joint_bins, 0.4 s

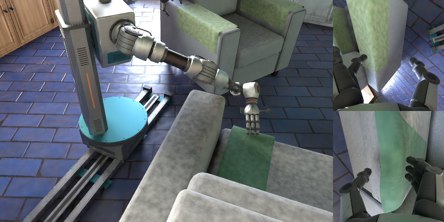R joints 66 31 -115 42 67 -91 154, 569 -617 428, -40 -70 -59, -43 -42 79, 81, tips 0 -50 145, 23 48 147, 0 49 147, -23 48 147. L joints 54 52 -44 135 51 -103 62, 578 301 754, 57 2 -82, -82 -1 -57, 100, tips 0 60 145, 23 -102 129, 0 -58 147, -23 -102 129. Torso joints 375. Base. Camera -278 -1344 1476, 33 67 -66, 90 -44 0

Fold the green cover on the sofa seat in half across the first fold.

132 140 120 147 130 128 137 165 128 128 128 128 127 128 128 128 128 128 127 128 128 128 128 128 128 128 128 203 128 128 128 128 128 128 128 128 128 128 128 128 128 128 128 128
